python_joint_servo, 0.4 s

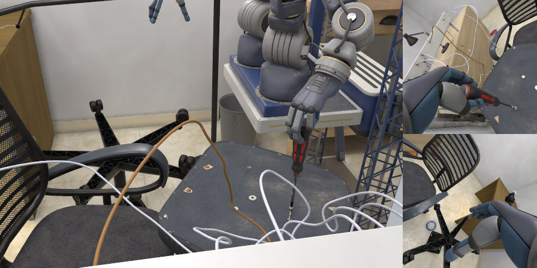R joints -19 -14 10 132 -29 32 50, 521 8 951, 0 0 -100, 100 0 0, 81, tips 13 -10 103, 18 89 104, 3 90 105, -11 90 102. L joints 49 18 -43 116 -111 -46 79, 338 582 880, 3 3 -100, -81 -58 -5, 21, tips 12 -20 104, 20 -53 105, 4 -55 105, -8 -36 47. Torso joints 360. Camera 650 1224 1289, -16 -84 -51, -98 18 1
right.servo_j([-0.331, -0.241, 0.178, 2.301, -0.505, 0.560, 0.877])
right.gripper.move(0.081)
right.move_thumb(0.013, -0.010, 0.103)
right.move_index(0.018, 0.089, 0.104)
right.move_middle(0.003, 0.090, 0.105)
right.move_ring(-0.011, 0.090, 0.102)
left.servo_j([0.847, 0.314, -0.745, 2.024, -1.944, -0.799, 1.382])
left.gripper.move(0.021)
left.move_thumb(0.012, -0.020, 0.104)
left.move_index(0.020, -0.053, 0.105)
left.move_middle(0.004, -0.055, 0.105)
left.move_ring(-0.008, -0.036, 0.047)
torso.move(0.360)

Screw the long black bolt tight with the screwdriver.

right.servo_j([-0.331, -0.242, 0.177, 2.302, -0.504, 0.559, 0.876])
left.servo_j([0.809, 0.296, -0.758, 2.053, -1.926, -0.712, 1.441])
left.gripper.move(0.007)
left.move_thumb(0.013, -0.041, 0.097)
left.move_index(0.019, -0.046, 0.102)
left.move_middle(0.005, -0.041, 0.098)
